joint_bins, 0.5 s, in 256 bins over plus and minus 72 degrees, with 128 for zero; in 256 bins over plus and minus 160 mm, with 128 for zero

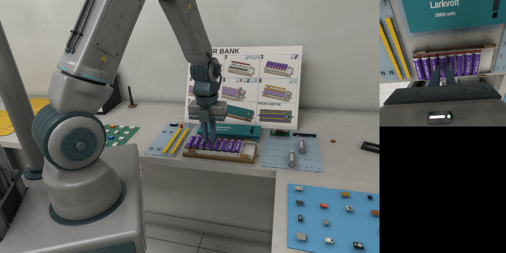R joints -28 30 9 123 -10 28 -17, 394 244 50, 1 0 -100, 88 -47 0, 13. Torso joints 525. Base. Camera 221 -529 501, 13 88 -46, 98 -19 -8

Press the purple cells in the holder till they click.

125 129 127 130 127 125 131 29 128 128 128 128
